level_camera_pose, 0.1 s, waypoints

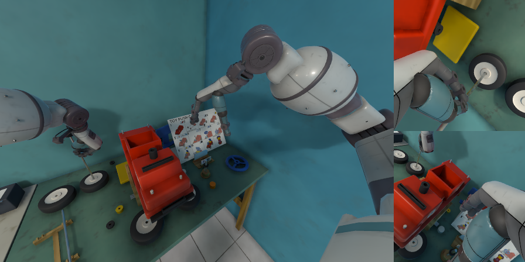R 43 207 414, 0 100 0, -75 1 66, 119, tips 21 -14 152, 30 130 154, 6 130 155. L -565 398 503, -79 62 7, -56 -66 -50, 0, tips 26 -53 152, 33 -66 153, 7 -64 154. Base. Head -34 29. Camera 1431, 0 49 87, 100 0 0
R511552353500600500425501566119t500500500i500500500m500500500 L359600376421562507444434450000t500500500i500500500m500500500 B500500500 E500500

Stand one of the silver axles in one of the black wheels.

R511552354 L359603376t499478490i498510496m500511494
